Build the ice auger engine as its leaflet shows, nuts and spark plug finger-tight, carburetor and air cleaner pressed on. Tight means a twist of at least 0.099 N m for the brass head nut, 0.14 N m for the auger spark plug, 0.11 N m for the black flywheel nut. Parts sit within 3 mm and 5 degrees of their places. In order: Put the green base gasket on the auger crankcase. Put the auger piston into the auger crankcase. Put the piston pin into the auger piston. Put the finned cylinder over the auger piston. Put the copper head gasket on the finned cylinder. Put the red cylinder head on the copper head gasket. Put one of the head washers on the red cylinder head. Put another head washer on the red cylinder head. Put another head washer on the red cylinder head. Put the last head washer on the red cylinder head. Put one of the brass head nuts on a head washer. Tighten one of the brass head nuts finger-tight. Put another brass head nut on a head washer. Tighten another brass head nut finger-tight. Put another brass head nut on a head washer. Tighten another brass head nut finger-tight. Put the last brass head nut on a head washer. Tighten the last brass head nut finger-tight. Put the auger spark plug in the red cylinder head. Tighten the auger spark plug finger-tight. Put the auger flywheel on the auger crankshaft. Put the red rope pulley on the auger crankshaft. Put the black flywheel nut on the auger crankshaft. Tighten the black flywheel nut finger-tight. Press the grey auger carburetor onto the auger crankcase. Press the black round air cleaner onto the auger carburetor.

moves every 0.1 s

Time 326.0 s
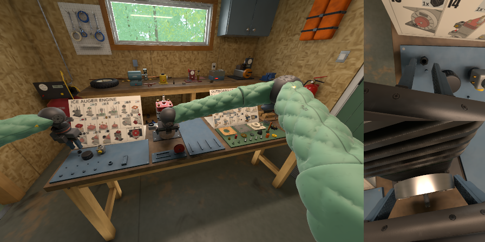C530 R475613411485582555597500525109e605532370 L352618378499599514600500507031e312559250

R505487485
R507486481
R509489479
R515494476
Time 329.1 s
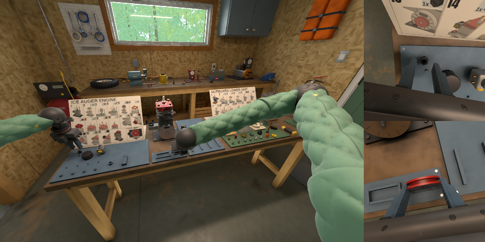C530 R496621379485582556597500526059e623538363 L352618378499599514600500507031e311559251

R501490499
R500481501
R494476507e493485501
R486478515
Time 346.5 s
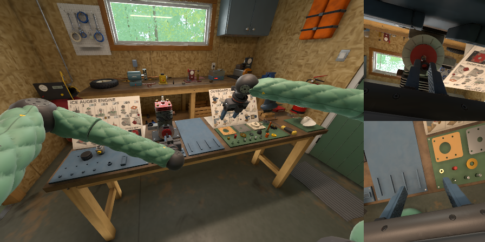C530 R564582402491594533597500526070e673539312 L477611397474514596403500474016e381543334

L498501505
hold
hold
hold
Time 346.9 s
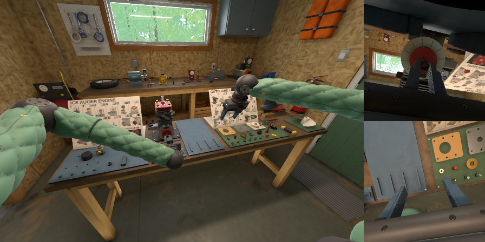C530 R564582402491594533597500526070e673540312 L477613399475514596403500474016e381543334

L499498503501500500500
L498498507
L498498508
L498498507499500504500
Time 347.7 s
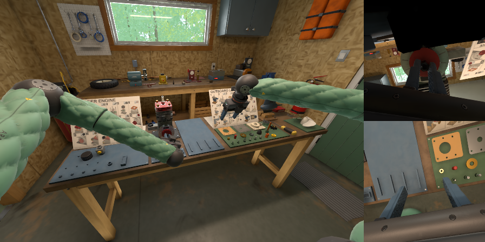C530 R564582402491594533597500526070e673540312 L476613403473513595415450484016e393526336

L500498499485509555500e559441500
L500498499485510555500
L501498499485510554500
L500498499485509552500
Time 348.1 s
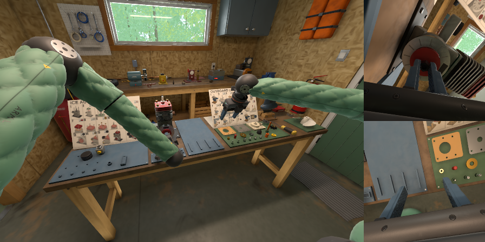C530 R564582402491594533597500526070e673539313 L476612403474513596478403507017e419502335

L500498499487507544500e536480496
L500498499490506534500e503501501
L499498499494504518500e492508503
hold
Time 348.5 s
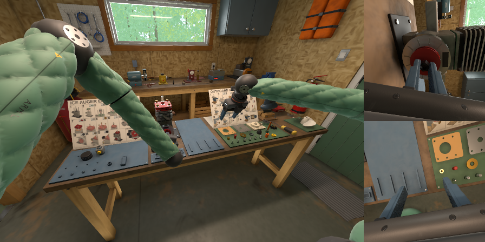C530 R564582402491594533597500526070e673539313 L476612403475513596529406521017e426496333

L500498499499500501500
hold
L500498499499500500510
hold
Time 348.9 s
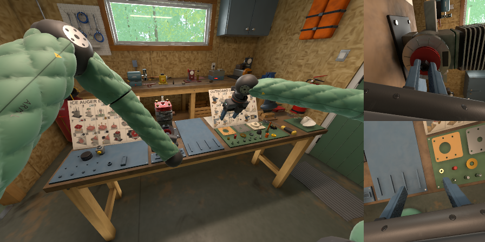C530 R564582402491594533597500526070e673539313 L476613403475514596530407521017e426496333

L500498499500500499500
hold
L500499499501499496500
L500499499505497478500
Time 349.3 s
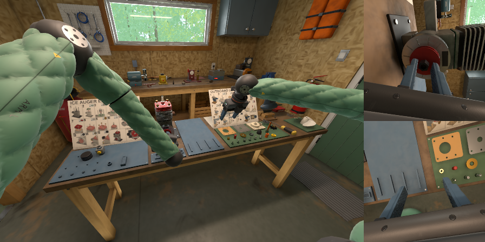C530 R564582402491594533597500526070e673539313 L476612403475514596528406521027e425497334

L499499499511494458500
L497499499514492447500
L498499499515492445500
L499499499515493446500
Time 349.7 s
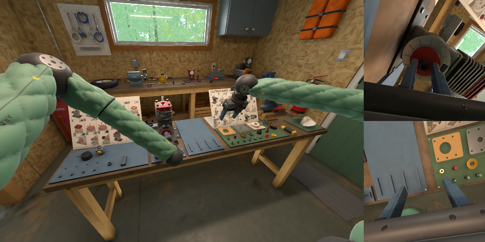C530 R564582402491594533597500526070e673539313 L476612403474515596468405506027e401516336

L500499499515493446500
L500499498515492446500
L500499499515492446500
L499499499515492446500e468571491
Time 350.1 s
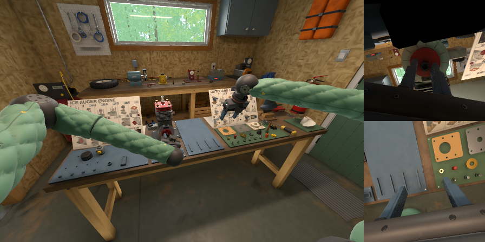C530 R564582402491594533597500526070e673540312 L476613403474515596408467480027e381544334

L499499499515492446500
L500498499516492445500e479569487
L499499499516492446500
L500499498516492445500
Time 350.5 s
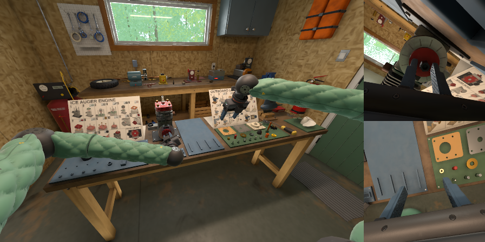C530 R564582402491594533597500526070e673540312 L476612403474515595418548470027e370573328

L499498498515492449500e493565482
L500499498512494456500
L500498499510496468500
L499499499506498483500
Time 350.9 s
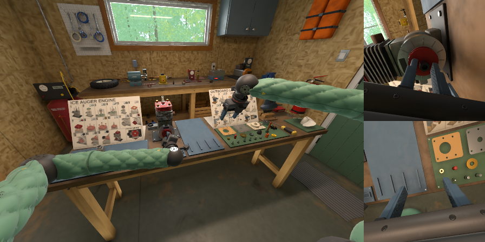C530 R564582402491594533597500526070e673540312 L476612403474514596466591477027e368595321

L499499499502499494500
hold
L500499499500500500488
L500498499
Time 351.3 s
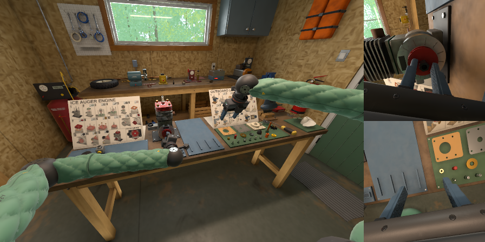C530 R564582402491594533597500526070e673540313 L476613403474514596471593478027e368597320

hold
hold
L500499498499501504495
L500499498495503522500e502473511
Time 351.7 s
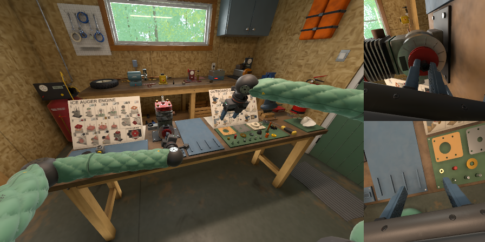C530 R564582402491594533597500526070e673540313 L476612403474514596468592478017e368597320

L500499499489506542500
L500499499486508552500e507438520
L500499499485508555500
L500499499485508555500e518433519
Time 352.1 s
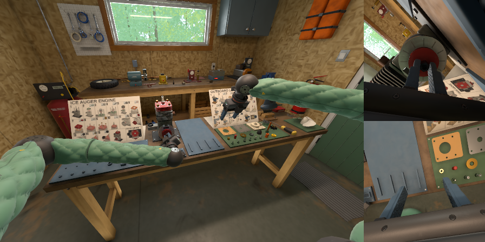C530 R564582402491594533597500526070e673540313 L476612403474513596416545471017e370572328

L500498499485508554500
L500498499486508553500e529433515
L500498499486509555500
L500498499486509555500
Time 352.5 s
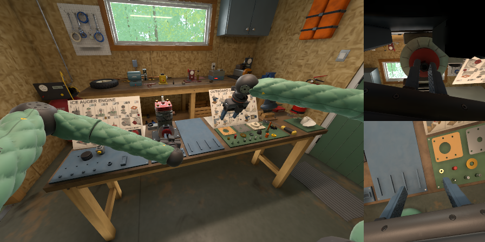C530 R564582402491594533597500526070e673540313 L476613403474514596409465480017e382543334

L501498499486509554500
L501498499485509554500e550438505
L501498499485509554500
L501498499486509553500
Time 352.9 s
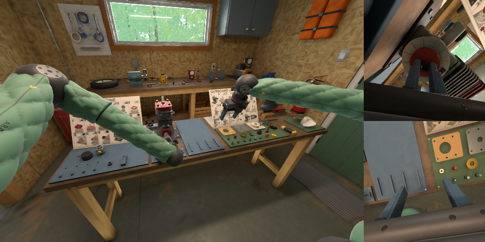C530 R564582402491594533597500526070e673540313 L476613403474514596461408503017e401516336

L501498499486508553500
L501498499488507544500e538474498
L501498499491505531510e519490499
L500498499495504517509
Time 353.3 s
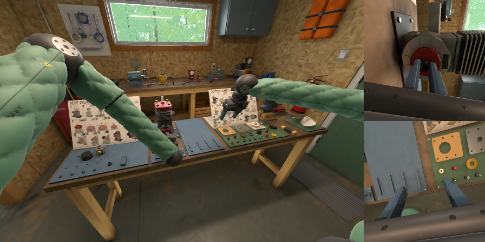C530 R564582402491594533597500526070e672539313 L475612403474514596524405520017e417502335

L501499499498502506500
L500499499
L500498499501499496500
L500498499506497477500
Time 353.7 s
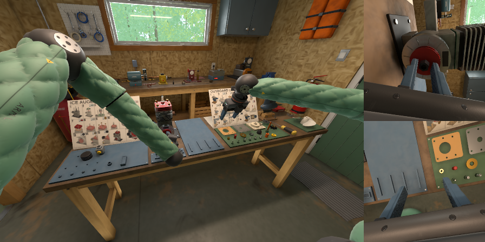C530 R564582402491594533597500526070e673539313 L476612403474514596528406521026e419501335

L499499498511494458500
L497500499513492448500
L498499499515492445500
L500498499515492446500
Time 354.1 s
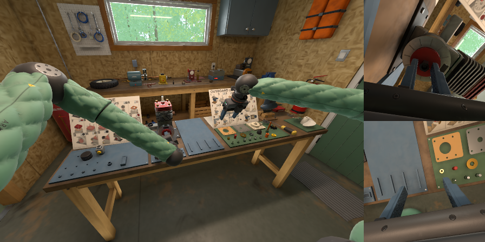C530 R564582402491594533597500526070e673539313 L476612403474515595468405506026e395522336

L500498499515493447500
L500499499516492446500
L499499499516492446500
L499499499515492445500e473572489
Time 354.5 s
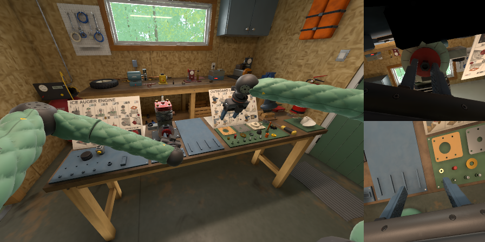C530 R564582402491594533597500526070e673540312 L476612403474514595408467480026e378550333

L499498499515493446500
L500498498516492445500e483570485
L500499498516492445500
L500499499515492446500e494568482
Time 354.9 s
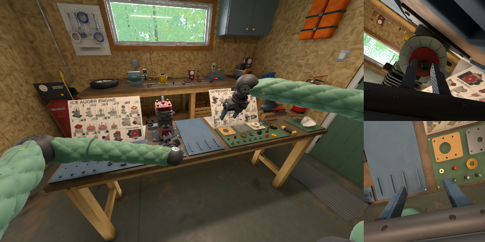C530 R564582402491594533597500526070e673540312 L476612403474514595417547470026e369579326

L500500499515492447500
L500498499513494457500
L499499499509496469500e502537487
L499498499505498483500
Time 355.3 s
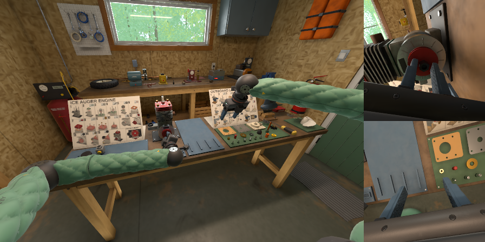C530 R564582402491594533597500526070e673540312 L476612403474515595466591477026e368601319

hold
hold
L500498499501500500488
hold
